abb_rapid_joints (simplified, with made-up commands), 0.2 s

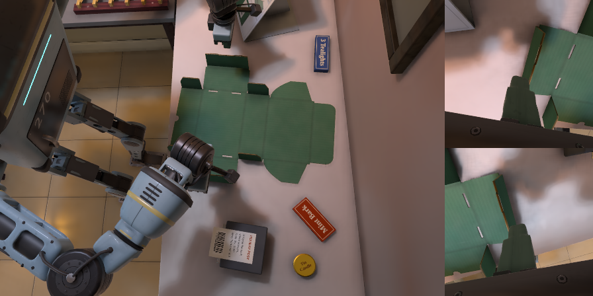R joints 102 28 -89 94 82 -88 64, 502 -116 123, 0 -1 -100, 4 -100 1, 0. L joints 100 55 -86 103 83 -87 51, 483 296 124, -1 0 -100, 5 -100 0, 0. Torso joints 455. Base. Camera 660 -291 1005, -14 28 -95, 98 19 -9
T_ROB_R: MoveAbsJ [102.4,28.1,-89.1,94.3,82.2,-88.2,63.9], v10, fine, tool0;
T_ROB_R: g_MoveTo 0.0;
T_ROB_L: MoveAbsJ [99.5,54.7,-85.7,103.5,83.0,-87.3,51.5], v10, fine, tool0;
T_ROB_L: g_MoveTo 0.0;
Set_torso [454.9];
Set_base [0.0,0.0,0.0];

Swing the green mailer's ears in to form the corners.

T_ROB_R: MoveAbsJ [101.7,28.7,-90.3,106.1,74.9,-86.8,75.4], v300, fine, tool0;
T_ROB_R: g_MoveTo 18.0;
T_ROB_L: MoveAbsJ [99.9,46.2,-85.3,92.2,85.1,-89.8,48.5], v300, fine, tool0;
T_ROB_L: g_MoveTo 18.0;
